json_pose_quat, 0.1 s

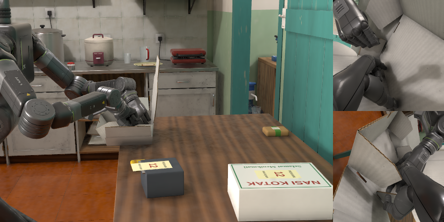R 486 -100 38, 52 -2 -86, 2 100 -1, 0, tips 15 33 109, 20 47 105, 7 47 62, -10 43 56, -22 41 51. L 522 14 13, 43 0 -90, -1 100 -1, 57, tips 8 2 124, 11 -96 125, 6 -44 73, -10 -40 64, -21 -39 58. Base. Camera 505 -1779 543, 6 97 -24, 100 -7 -1
{"right": {"position": [0.486, -0.100, 0.038], "rotation": [0.268, 0.006, 0.963, -0.007], "gripper": 0.000, "thumb": [0.015, 0.033, 0.109], "index": [0.020, 0.047, 0.105], "middle": [0.007, 0.047, 0.062], "ring": [-0.010, 0.043, 0.056], "little": [-0.022, 0.041, 0.051]}, "left": {"position": [0.522, 0.014, 0.013], "rotation": [0.222, -0.006, 0.975, -0.003], "gripper": 0.057, "thumb": [0.008, 0.002, 0.124], "index": [0.011, -0.096, 0.125], "middle": [0.006, -0.044, 0.073], "ring": [-0.010, -0.040, 0.064], "little": [-0.021, -0.039, 0.058]}, "base": [0.000, 0.000, 0.000]}

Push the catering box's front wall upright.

{"right": {"position": [0.488, -0.100, 0.030], "rotation": [0.259, 0.007, 0.966, -0.002], "thumb": [0.020, 0.047, 0.099], "index": [0.020, 0.048, 0.105], "middle": [0.006, 0.046, 0.064], "ring": [-0.011, 0.043, 0.056], "little": [-0.021, 0.041, 0.051]}, "left": {"position": [0.519, 0.017, -0.002], "rotation": [0.208, -0.003, 0.978, 0.009], "gripper": 0.060, "thumb": [0.016, 0.004, 0.125], "index": [0.015, -0.098, 0.126], "middle": [0.006, -0.044, 0.072], "little": [-0.021, -0.039, 0.059]}}
